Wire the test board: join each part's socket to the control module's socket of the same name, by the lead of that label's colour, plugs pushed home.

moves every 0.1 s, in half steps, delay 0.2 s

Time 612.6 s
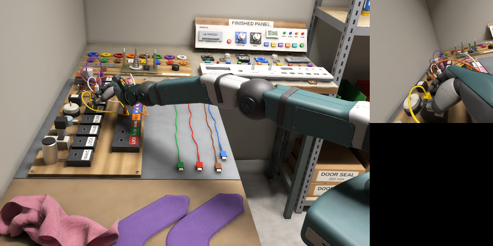C529 R433635520413549497495497600015t515526625i515568626m506543571e549590440

R500496500500500500500m500501502
R500500500
hold
Rt500505500i500495500
hold
Rt500505500i500495500
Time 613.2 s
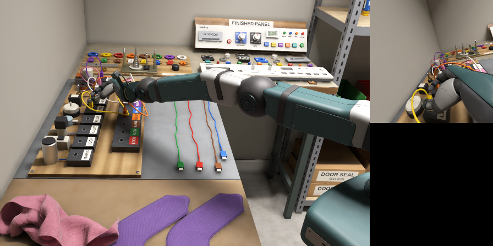C529 R433633520413549497495497600014t516527624i515567625m507544574e549588440

Rt499504500i500495500
Rt499504500i500495500
Rt500504500i501495500
Rt500502499i500497499
Rt501507498i501493498m500500498
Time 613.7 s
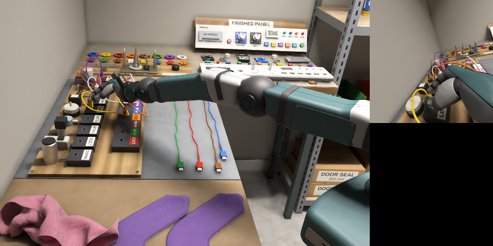C529 R433633520413549497495497600003t515533624i516559626m507544574e549588440

Rt500502499i500497499m499500500
Rt500507498i501493498m500500498
Rt500504499i501496499m500500497
hold
R500500500t500504499m500500497
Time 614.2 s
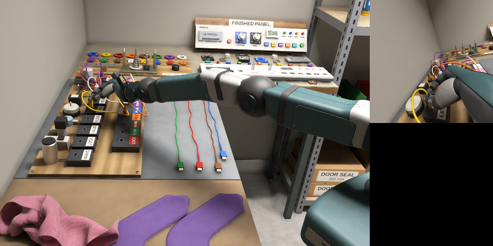C529 R433633520413549497495497600000t516538623i516554625m506544573e549588440

R500502500i500496499m500500497
R499506498m500500497
R500510500t500505499m500500497
R500516500m500500497
R502522499t500506498i501495498
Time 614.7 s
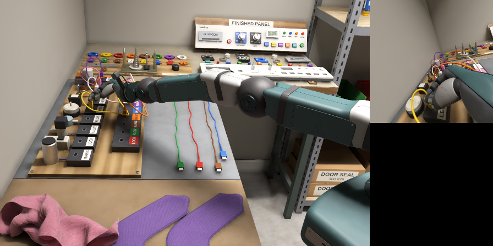C529 R433634520412548497495496600000t516537624i516553625m506544568e549589440

R502528499m500500498
R500530500t498505499i501495499
R500532500i500494498
R501534497t497506498i501493497
R501536497t496505498i500494498
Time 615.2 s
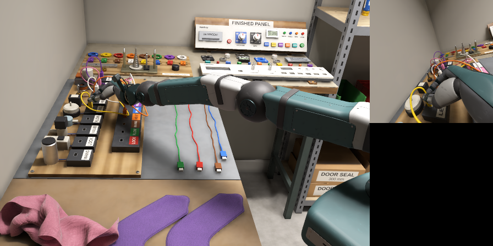C529 R433635520412547498495496600000t520538624i517554625m506544565e549593440

Rt496503499i500496499
R497528499m500500501
R497524497
R499518496t496503499i500497499m500500502
R499508496i500498499m500500502
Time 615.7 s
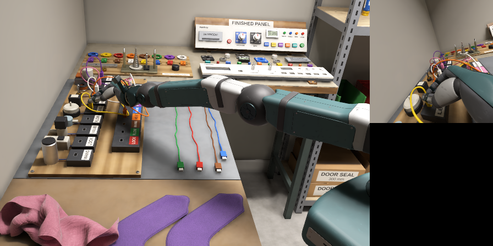C529 R433636520412547498495496600000t520538624i517553625m506544565e549594440

R497502497t496501500m500500503
R497500497i500498500m500500503
Rt497501500
R500502500
R500504500t498502500m500500501
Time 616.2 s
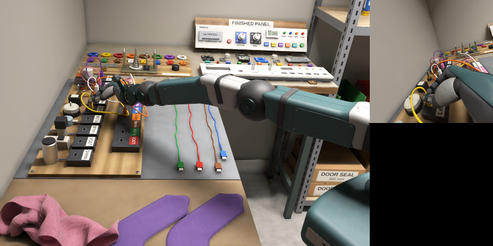C529 R433636520413548497495497600000t517538624i516555626m506544569e549590440

Rt498502500
R498502501t498499500i500500499m500500502
Rt498494500i499506500m500500503
R498502501t498491500i499510500m500500504
Rt498491500i499510500m500500502
